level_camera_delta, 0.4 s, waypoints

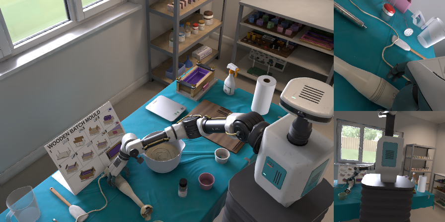R -232 1381 1012, 6 100 4, -77 7 -64, 68, tips 15 5 124, 24 88 126, 6 89 125, -10 40 66, -21 39 60. Base. Camera 1434, 0 67 74, 100 0 0

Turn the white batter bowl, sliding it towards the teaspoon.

R501474500500500500499t500500500i500500500m500501500r500500499l500500500 B500500500
